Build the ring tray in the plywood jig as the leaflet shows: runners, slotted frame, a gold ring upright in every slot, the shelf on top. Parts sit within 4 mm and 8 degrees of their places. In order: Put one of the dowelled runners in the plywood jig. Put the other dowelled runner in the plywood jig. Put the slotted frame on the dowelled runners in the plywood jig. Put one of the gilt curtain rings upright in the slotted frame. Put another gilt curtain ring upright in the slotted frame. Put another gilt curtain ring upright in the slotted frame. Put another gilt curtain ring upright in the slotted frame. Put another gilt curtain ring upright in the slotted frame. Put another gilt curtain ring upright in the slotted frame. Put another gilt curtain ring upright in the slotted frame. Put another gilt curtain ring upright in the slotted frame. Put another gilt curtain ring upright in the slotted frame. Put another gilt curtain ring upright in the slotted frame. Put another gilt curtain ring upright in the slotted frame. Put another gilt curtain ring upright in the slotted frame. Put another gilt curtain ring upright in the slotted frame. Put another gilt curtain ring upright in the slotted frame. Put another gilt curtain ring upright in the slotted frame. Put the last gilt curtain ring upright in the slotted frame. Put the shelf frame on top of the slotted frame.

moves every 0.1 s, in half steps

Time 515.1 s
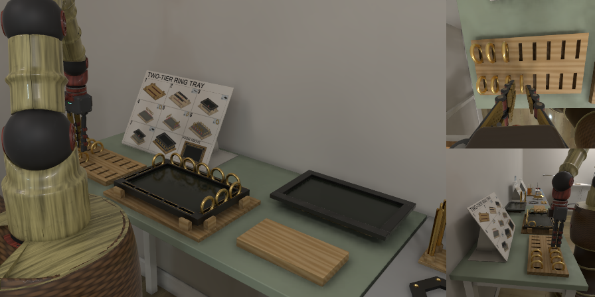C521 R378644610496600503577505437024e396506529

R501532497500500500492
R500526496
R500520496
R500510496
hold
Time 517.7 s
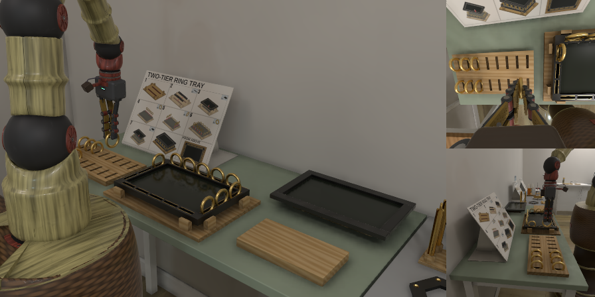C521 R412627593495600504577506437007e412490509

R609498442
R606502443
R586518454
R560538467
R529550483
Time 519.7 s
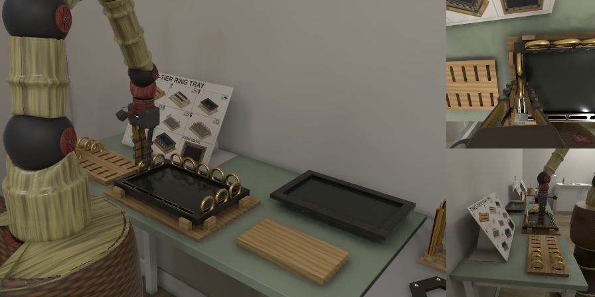C521 R436643580496600504577505437019e424494511

hold
hold
R499474498
R496452500
R472440515
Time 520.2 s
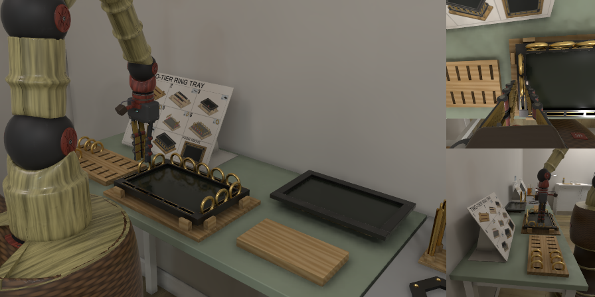C521 R436638581496600504577505437019e423492508

R440448528500500500505
R409470547
R394490557
R387502560
R387500560
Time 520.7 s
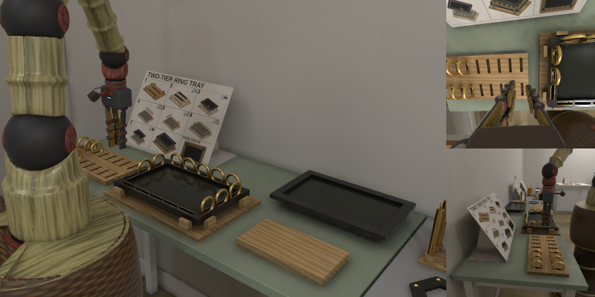C521 R411633594497600503577504437024e413493513

R387500556
R387498556
R386500558
R387500560
R390508557
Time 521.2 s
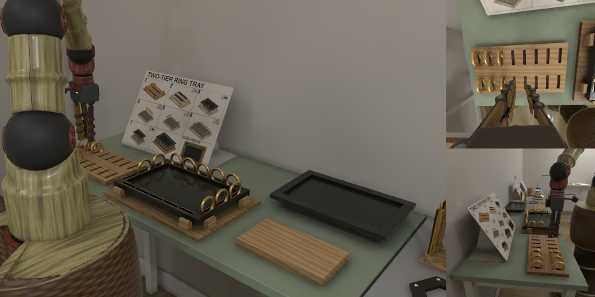C521 R382634610497600503577504437024e400500524

R400514551
R434526534
R470534516
R494524501502500504500
R501506497
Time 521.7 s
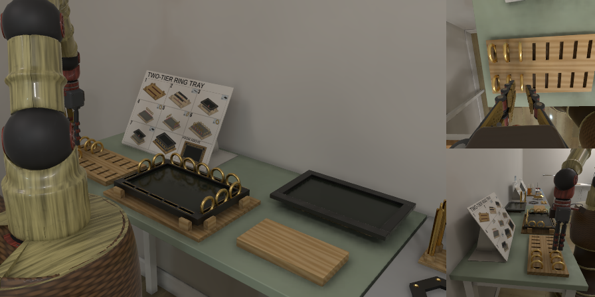C521 R370641616496600503577505437024e392508531

hold
hold
R499512498
R499524498
R501534497
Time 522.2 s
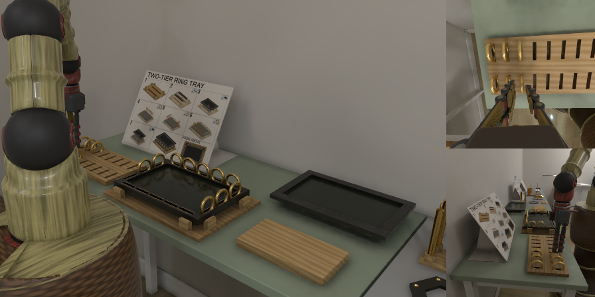C521 R370644616496600503577505437024e392509532

R501532497500500500492
R502526495
R500520496
R499508498
hold
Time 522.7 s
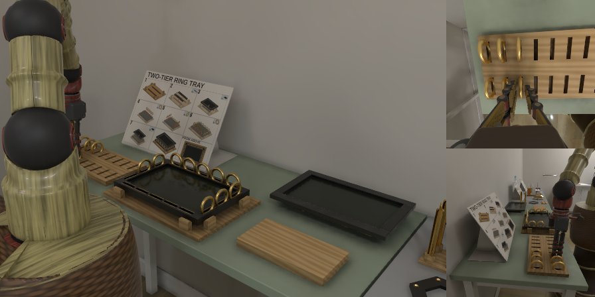C521 R370651616496600503577505437016e392513535

hold
R501496497502500499484
hold
hold
hold
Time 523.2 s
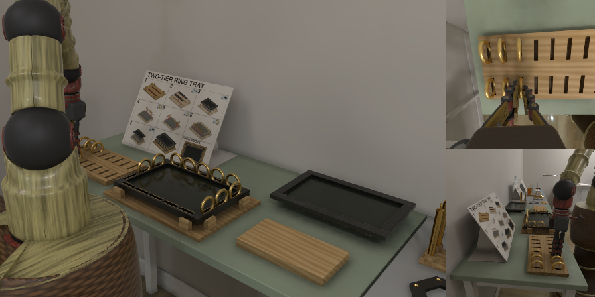C521 R370651616496600504577505437007e392513535

hold
hold
hold
hold
R501472497
R501444497
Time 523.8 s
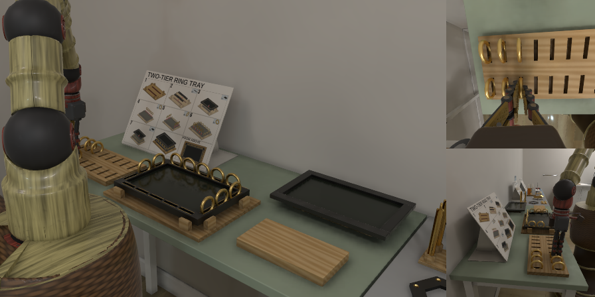C521 R370650616496600503577505437007e392512534

R503406496
R511390486
R538402465
R570436439498500501500
R592470421
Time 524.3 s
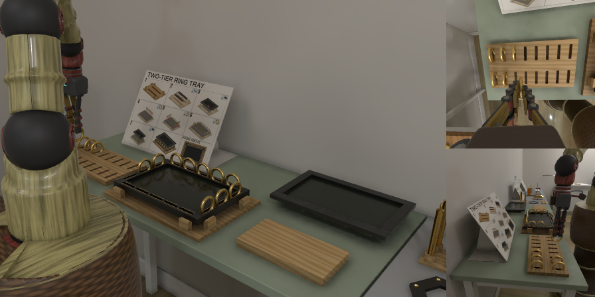C521 R377628610496600504577506437007e397498522

R601488417
R601498412
R601498412
R601498412
R603498411
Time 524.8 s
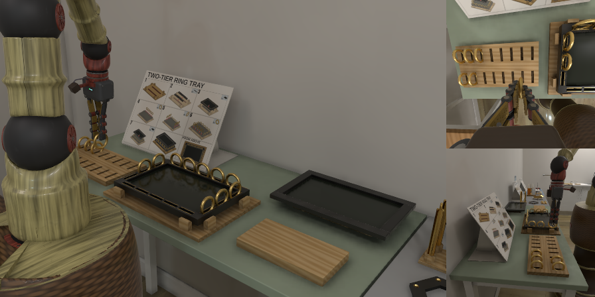C521 R403626589495600504577507437007e409488506

R603500411
R600502415
R584518428
R562534446
R534548469
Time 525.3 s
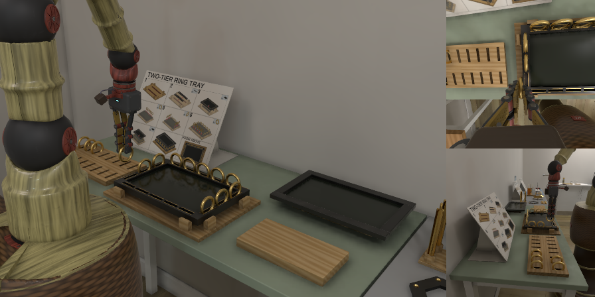C521 R425630570495600504577507437007e417485496

R512548487
R501530497
hold
hold
hold
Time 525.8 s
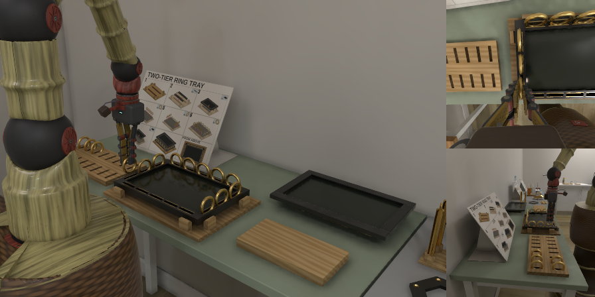C521 R427637569496600504577505437007e418487499

hold
hold
R502512499
R502524499
R501530497
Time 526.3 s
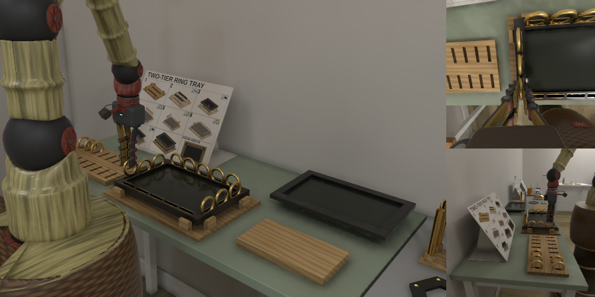C521 R427640569496600503577505437007e419489502

R501524497500500500512
R500514496
hold
hold
hold
